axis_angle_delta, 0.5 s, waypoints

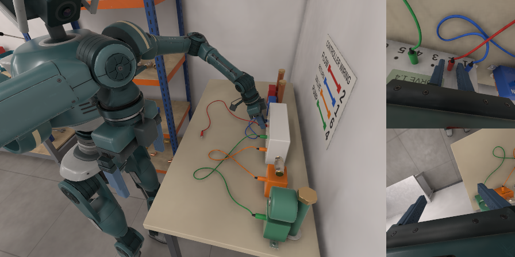R 376 -180 352, 0 0 -100, 0 100 0, 110. L 521 412 60, 43 7 -90, -17 99 -1, 26. Base. Camera 606 -385 663, -37 69 -62, 90 42 -8

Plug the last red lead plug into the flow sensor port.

right position: 0.0 0.0 -0.1
left position: -8.6 -2.9 2.0; rotation: 0.00 -0.01 -1.00 21.0
base: 0.0 0.0 0.0
